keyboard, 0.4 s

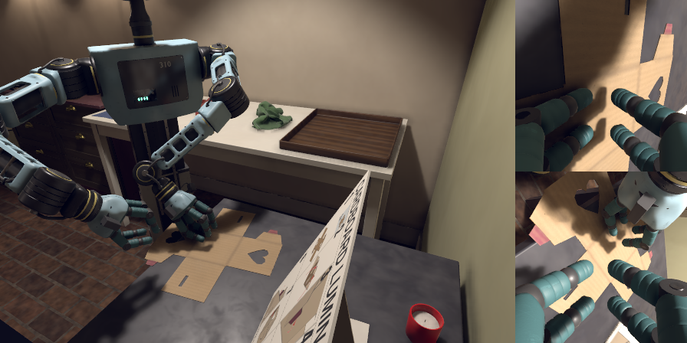R -264 446 564, 53 74 41, 59 -67 45, 11, tips 19 -14 131, 19 13 131, -19 13 131, -19 -14 131. L -157 543 675, 66 72 -23, 68 -70 -23, 15, tips 19 16 131, 19 -15 131, -19 -15 131, -19 16 131. Base. Camera 567, -2 47 88, 100 3 0

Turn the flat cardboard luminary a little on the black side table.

L> a1 w1 z3 index 0 -2 0 middle 0 -2 0
